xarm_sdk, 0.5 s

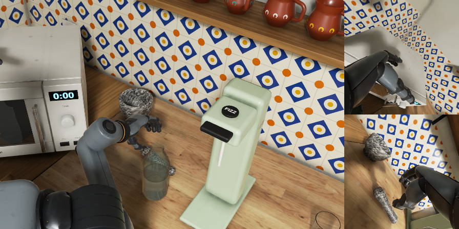R 545 -386 1021, 8 -49 -87, 77 -53 36, 56, tips 17 10 124, 27 83 125, 6 83 125, -16 83 121. L 616 22 1305, 32 -86 -40, -86 -44 26, 96, tips 17 13 122, 29 -106 124, 6 -107 125, -18 -107 121. Camera -291 -247 1831, 74 -20 -64, -20 -98 6
right.set_servo_cartesian([544.8, -386.1, 1020.5, 157.3, 19.7, 47.6])
right.set_gripper_position(498)
right.move_thumb(16.9, 10.2, 123.8)
right.move_index(26.8, 82.9, 125.0)
right.move_middle(5.6, 83.1, 124.7)
right.move_ring(-15.8, 83.0, 121.2)
left.set_servo_cartesian([615.8, 22.2, 1305.1, 146.5, -61.5, -32.5])
left.set_gripper_position(850)
left.move_thumb(16.8, 12.6, 122.0)
left.move_index(29.1, -105.9, 123.5)
left.move_middle(5.6, -106.9, 124.6)
left.move_ring(-18.0, -107.0, 121.0)

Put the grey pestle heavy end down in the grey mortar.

right.set_servo_cartesian([532.3, -417.2, 986.7, 173.7, 14.4, 33.2])
right.move_thumb(17.0, 10.0, 123.6)
right.move_index(26.7, 83.1, 125.0)
right.move_middle(5.6, 83.4, 124.7)
right.move_ring(-16.1, 82.9, 121.2)
left.set_servo_cartesian([615.4, 21.7, 1305.2, 146.6, -61.5, -32.6])
